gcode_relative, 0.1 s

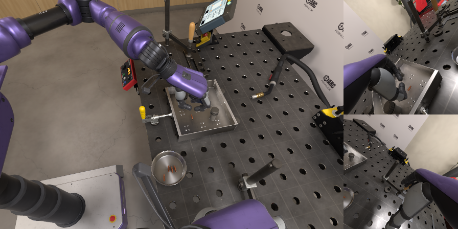R 738 -314 290, 0 0 -100, 100 0 0, 168, tips 26 -19 216, 37 182 218, 7 183 219, -22 184 213, -49 181 180. L 844 186 76, 15 -5 -99, -89 42 -16, 0, tips 30 -65 194, 32 -100 196, 10 -75 123, -17 -70 110, -37 -69 99. Camera 606 -301 826, 14 53 -83, 97 -23 2

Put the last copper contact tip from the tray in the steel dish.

T2 G91 G1 X-0.1 Y-0.1 Z-9.7
T2 M100 (thumb) 0.1 2.4 1.1
T2 M100 (index) -0.9 -2.6 0.9
T2 M100 (middle) 0.2 0.6 3.7
T2 M100 (ring) 0.1 0.1 3.3
T2 M100 (little) 0.3 1.0 2.2
